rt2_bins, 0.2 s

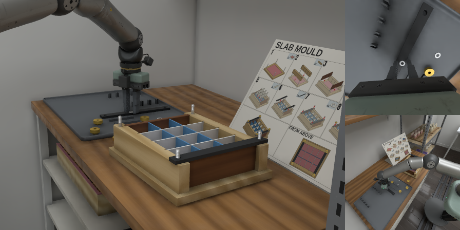R 649 342 25, 0 0 -100, 50 -86 0, 24. Base. Camera 128 -878 400, 46 84 -29, 88 -48 2

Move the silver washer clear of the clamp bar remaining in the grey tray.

0 128 128 128 128 128 128 215 128 128 128
